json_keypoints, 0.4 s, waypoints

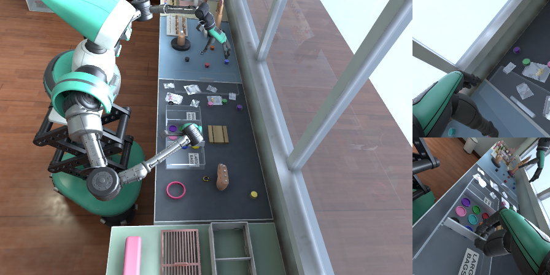R 459 -175 838, 6 4 -100, -3 100 3, 0, tips 15 40 124, 24 53 126, 7 54 125, -10 42 56, -22 42 51. L 577 346 927, 0 1 -100, -97 25 0, 96, tips 15 12 123, 21 -106 124, 4 -106 125, -13 -107 122, -28 -104 102. Base. Camera 401 -926 1827, 11 62 -78, 99 0 14
{"right": {"points": [451.3, -179.8, 957.3, 459.3, -185.4, 837.3, 458.6, -165.4, 838.0], "thumb": [15.1, 39.9, 124.0], "index": [23.7, 53.3, 125.6], "middle": [6.8, 53.9, 125.1], "ring": [-10.4, 42.0, 56.1], "little": [-21.9, 41.6, 50.7]}, "left": {"points": [577.3, 345.6, 1047.1, 520.7, 360.7, 927.3, 633.1, 331.9, 926.8], "thumb": [15.1, 12.0, 123.1], "index": [21.1, -105.7, 124.2], "middle": [4.0, -106.2, 125.3], "ring": [-12.5, -106.9, 121.6], "little": [-28.1, -104.4, 102.2]}, "base": [0.0, 0.0, 0.000]}

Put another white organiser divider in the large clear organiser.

{"right": {"points": [449.4, -174.6, 949.4, 457.2, -181.4, 829.4, 456.7, -161.4, 829.9], "thumb": [16.1, 49.4, 120.8], "index": [22.5, 47.9, 123.6], "middle": [6.3, 49.1, 123.0], "ring": [-10.6, 42.2, 56.0], "little": [-21.2, 40.8, 51.4]}, "left": {"points": [577.3, 346.0, 1046.3, 520.5, 360.2, 926.6, 633.1, 332.5, 926.0]}, "base": [0.3, -0.1, -0.001]}
